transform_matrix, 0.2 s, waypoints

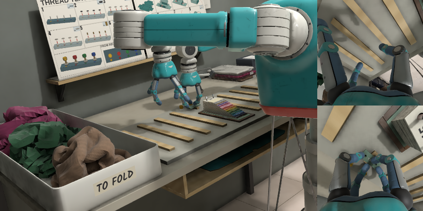R 528 -83 36, 0 -1 -100, 21 98 -1, 42, tips 0 -26 123, 12 0 118, 0 29 123, -11 0 117. L 461 148 125, 0 -1 -100, -21 -98 1, 57, tips 0 35 124, 97 0 108, 0 -36 123, -95 0 110. Base. Camera -318 1101 456, 63 -73 -27, -77 -62 -13
right matrix: -0.979 0.206 0.001 0.528 0.206 0.979 -0.007 -0.083 -0.002 -0.006 -1.000 0.036; gripper: 0.042; thumb: 0.000 -0.026 0.123; index: 0.012 0.000 0.118; middle: 0.000 0.029 0.123; ring: -0.011 0.000 0.117
left matrix: 0.979 -0.205 0.003 0.461 -0.205 -0.979 -0.009 0.148 0.005 0.009 -1.000 0.125; gripper: 0.057; thumb: 0.000 0.035 0.124; index: 0.097 0.000 0.108; middle: 0.000 -0.036 0.123; ring: -0.095 0.000 0.110
base: 0.000 0.000 0.000

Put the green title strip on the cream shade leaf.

right matrix: -0.978 0.207 0.000 0.528 0.207 0.978 -0.006 -0.082 -0.001 -0.006 -1.000 0.043; gripper: 0.027; thumb: 0.000 -0.011 0.117; index: 0.008 0.000 0.116; middle: 0.000 0.007 0.115; ring: -0.007 0.000 0.115
left matrix: 0.979 -0.203 0.007 0.461 -0.203 -0.979 -0.005 0.148 0.008 0.004 -1.000 0.125; gripper: 0.058; thumb: 0.000 0.036 0.123; index: 0.097 0.000 0.109; ring: -0.097 0.000 0.109
